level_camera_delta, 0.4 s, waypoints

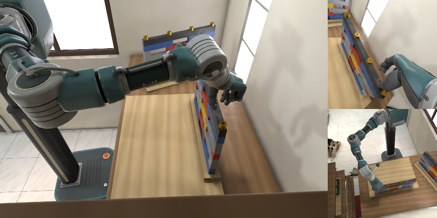R 158 422 458, 0 100 0, 81 0 58, 28, tips 15 26 124, 24 68 125, 6 68 125, -10 40 66, -22 39 59. Base. Camera 743, -1 70 72, 100 2 0

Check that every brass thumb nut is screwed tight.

R499500550500448500501t500500500i500501500m500500500r500500500l500500500 B500500500
